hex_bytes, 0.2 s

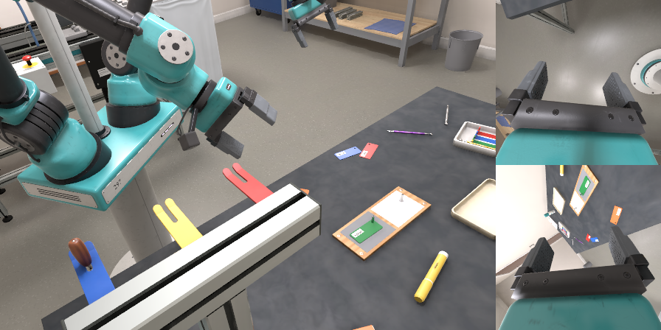R -31 361 552, 73 67 -12, -66 74 13, 94. L 172 377 1080, 39 89 -23, -90 32 -30, 94. Camera 610, -7 62 78, 99 11 0

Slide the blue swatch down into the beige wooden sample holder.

72173E9578AD7256170007FF800800800800800000
